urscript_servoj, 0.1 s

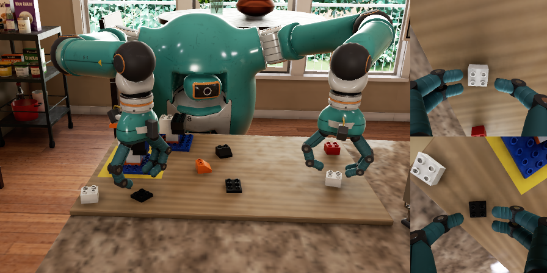R joints 111 41 -70 59 91 -97 -97, 629 -125 48, 0 -1 -100, -76 65 -1, 40, tips 0 -31 135, 12 26 130, -12 26 130. L joints 118 67 -93 79 -72 84 -76, 583 275 39, -1 0 -100, -35 -94 1, 43, tips 0 31 130, 12 -29 131, -12 -29 131. Torso joints 420. Base. Camera 1361 -25 438, -93 3 -38, 3 100 1
servoj([1.9445, 0.7169, -1.2240, 1.0232, 1.5969, -1.6938, -1.7015]) # right
rq_move(175) # right
set_thumb([0.000, -0.031, 0.135]) # right
set_index([0.012, 0.026, 0.130]) # right
set_middle([-0.012, 0.026, 0.130]) # right
servoj([2.0568, 1.1742, -1.6289, 1.3770, -1.2627, 1.4665, -1.3240]) # left
rq_move(168) # left
set_thumb([0.000, 0.031, 0.130]) # left
set_index([0.012, -0.029, 0.131]) # left
set_middle([-0.012, -0.029, 0.131]) # left
set_torso([0.420])
set_base([0.000, 0.000, 0.0000])

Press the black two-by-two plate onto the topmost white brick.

servoj([1.9360, 0.7167, -1.2244, 1.0279, 1.5929, -1.6863, -1.6994]) # right
rq_move(169) # right
set_thumb([0.000, -0.031, 0.130]) # right
set_index([0.012, 0.028, 0.131]) # right
set_middle([-0.012, 0.028, 0.130]) # right
set_base([0.000, 0.000, -0.0002])
